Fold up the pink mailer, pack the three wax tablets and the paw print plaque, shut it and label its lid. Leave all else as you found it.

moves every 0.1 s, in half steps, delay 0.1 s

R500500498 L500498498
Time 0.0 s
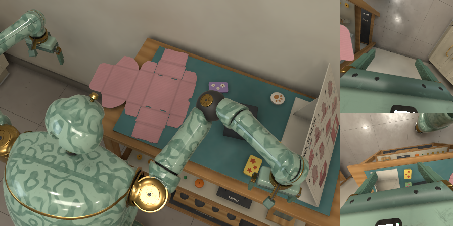C561 R580783339500600500405500532110e535744393 L382817490500600499405500533110e331770439

R497498497500502500500
R494496491498506500500
R485492481494514501500 L500500500
R474486471490526502500e510516500
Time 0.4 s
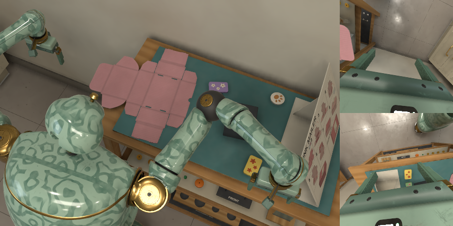C561 R579783338499600499406500535110e535744393 L382817490500600499405500533110e331770438

R462480462486536503500e511524503
R450472457481548505500e512530505
R437466456478558503500e515534502
R427460456475568500500e519542501
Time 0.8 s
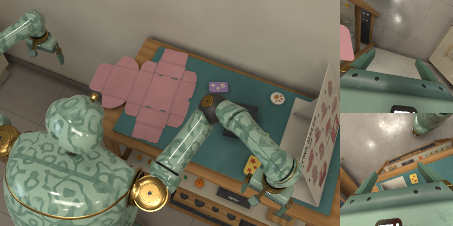C561 R570778330495599488420503560110e537748393 L382817490500600499405500533110e331770439

R416454461472578495500e521550501
R409452475470588489500e520552499
R402452489468596481500e520554497
R398454503467600475500e521560495
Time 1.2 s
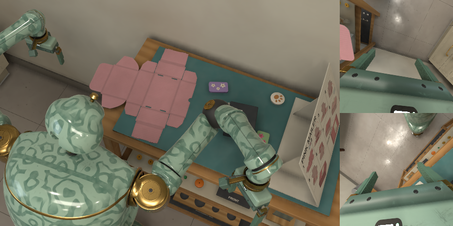C561 R553769324490596473467523592110e540758394 L382817490500600499405500533110e331770439

R393460517465606468500e524560488
R387466528465614459500e525554484
R379474536467620457500e528544479
R374480548467620459500e531530467
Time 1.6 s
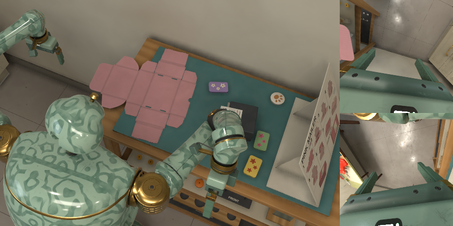C561 R531761328488590457546543578110e545770392 L382817490500600499405500533110e331770439

R371482563469616467500e536522462
R380480580467606477500e537514458
R392478597462590489500e538516453
R410482617455572503500e535524452
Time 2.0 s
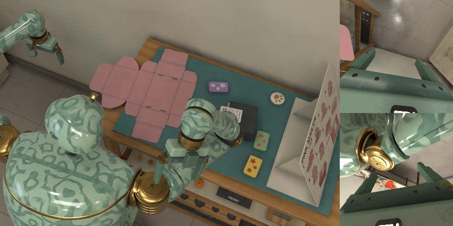C561 R505757342472582451593537509110e551774385 L382817490500600499405501533110e331770439

R428496633454558514500e533532451
R448520647452554516500e531536449
R467554647456558507500e530532445
R484600634460570481500e531522441
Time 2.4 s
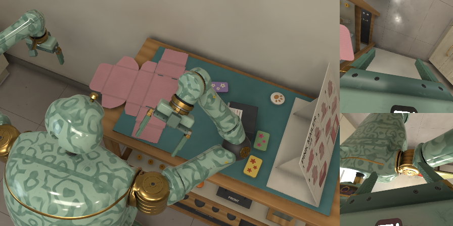C561 R492758370445560442584536459110e557780376 L382817490500600499405501533110e331770439

R506636597467580442500e532500436
R525638551474584414500
R538606513485578407500
R542576496497572414500
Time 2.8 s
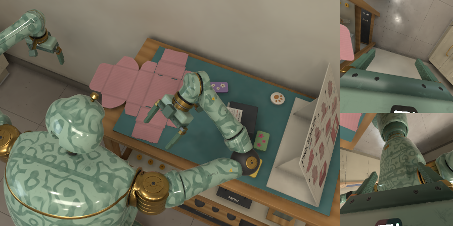C561 R494784387446573458553491416110e563782364 L382817490500600499405501533110e331770439

R542554494506566424500
R540538494511562437500
R538526495514556447500
R534520496516550457500
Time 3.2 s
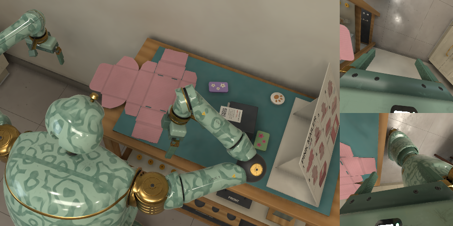C561 R502795386475595480499479402110e566775356 L382817490500600499405501533110e331770439

R528514497516544465500
R524510498514538474500
R520506497514530480500
R516504498511522485500
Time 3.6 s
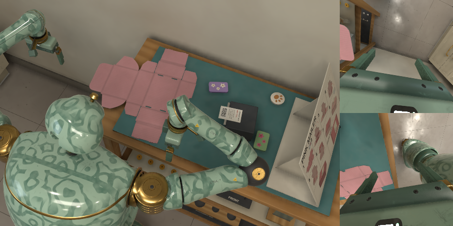C561 R508798385494600495466493406110e567772352 L382817490500600499405501533110e331770439

R510502500508514490500
hold
hold
hold
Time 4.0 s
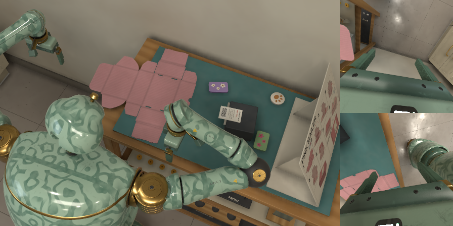C561 R510798385500600500458500409110e567771351 L382817490500600499405501533110e331770439

hold
L504500501502498500500
L511500503504496499500
L518500506505494497500
L525502510509492496500
L536502514513490493500e507494504
